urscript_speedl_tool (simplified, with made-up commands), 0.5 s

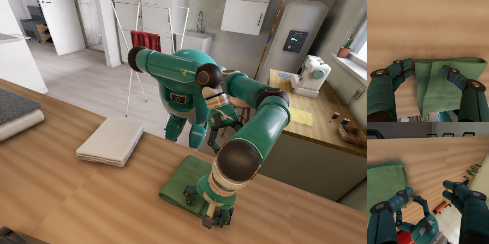R 179 353 337, 40 79 -46, 77 -56 -29, 60, tips 0 -39 145, 12 38 146, -12 38 146. L 92 455 219, -10 99 10, -89 -13 43, 58, tips 0 38 145, 12 -37 147, -12 -37 147. Camera 483, 5 60 80, 100 -8 0

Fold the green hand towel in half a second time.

right: speedl(in_tool([0.000, 0.000, 0.000, 0.00, 0.00, 0.00]), a=5)
right: rq_move(134)
right: set_thumb([0.000, 0.000, 0.000])
right: set_index([0.000, 0.000, 0.000])
right: set_middle([0.000, 0.000, 0.000])
left: speedl(in_tool([0.000, 0.005, 0.002, -0.03, 0.00, 0.00]), a=5)
left: rq_move(158)
left: set_thumb([0.000, -0.010, 0.000])
left: set_index([0.000, 0.008, 0.000])
left: set_middle([0.000, 0.008, 0.000])
